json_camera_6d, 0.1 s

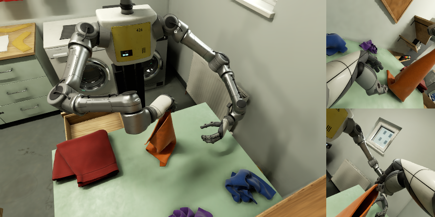R 25 -4 804, 35 23 91, 57 -82 -2, 0, tips 17 41 135, 25 53 136, 9 57 136, -11 51 131. L 226 131 995, -95 17 25, 4 -75 66, 50, tips 13 -18 134, 25 -84 135, 7 -84 135, -11 -84 132. Base. Camera 1748, 5 -66 -75
{"right": {"position": [0.025, -0.004, 0.804], "rotation": [-0.738, -0.526, 0.423, 0.574, -0.819, -0.015], "gripper": 0.000, "thumb": [0.017, 0.041, 0.135], "index": [0.025, 0.053, 0.136], "middle": [0.009, 0.057, 0.136], "ring": [-0.011, 0.051, 0.131]}, "left": {"position": [0.226, 0.131, 0.995], "rotation": [-0.303, -0.635, -0.711, 0.041, -0.754, 0.656], "gripper": 0.050, "thumb": [0.013, -0.018, 0.134], "index": [0.025, -0.084, 0.135], "middle": [0.007, -0.084, 0.135], "ring": [-0.011, -0.084, 0.132]}, "base": [0.000, 0.000, 0.000]}

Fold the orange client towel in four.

{"right": {"position": [0.025, -0.005, 0.803], "rotation": [-0.738, -0.526, 0.422, 0.574, -0.819, -0.015], "gripper": 0.000, "thumb": [0.024, 0.086, 0.110], "index": [0.018, 0.028, 0.123], "middle": [0.005, 0.042, 0.128], "ring": [-0.011, 0.051, 0.131]}, "left": {"position": [0.226, 0.131, 0.994], "rotation": [-0.302, -0.635, -0.711, 0.041, -0.753, 0.656], "gripper": 0.050, "thumb": [0.013, -0.018, 0.134], "index": [0.025, -0.084, 0.135], "middle": [0.007, -0.084, 0.135], "ring": [-0.011, -0.084, 0.132]}, "base": [0.000, 0.000, 0.000]}
